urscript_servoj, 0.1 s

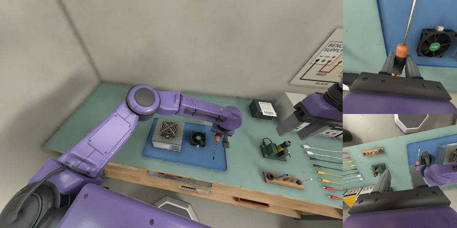R joints 152 63 53 114 -15 -119 79, 407 -269 336, -2 8 -100, -11 99 8, 52. L joints 100 -9 64 70 -64 -74 96, 522 -124 72, 24 -3 -97, 6 100 -2, 32. Torso joints 736. Base. Head 16 50. Camera 124 21 648, 62 18 -77, 28 -96 0
servoj([2.6491, 1.1042, 0.9254, 1.9835, -0.2653, -2.0807, 1.3790]) # right
rq_move(115) # right
servoj([1.7423, -0.1531, 1.1220, 1.2169, -1.1133, -1.2985, 1.6684]) # left
rq_move(167) # left
set_torso([0.736])
set_base([0.000, 0.000, 0.0000])
set_head([0.2806, 0.8718])

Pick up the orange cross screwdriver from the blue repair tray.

servoj([2.5232, 1.1299, 0.9669, 1.9137, -0.2538, -1.9238, 1.2061]) # right
servoj([1.8007, -0.0222, 1.1801, 1.3948, -1.1707, -1.2431, 1.4819]) # left
rq_move(194) # left
set_base([0.000, 0.000, -0.0002])
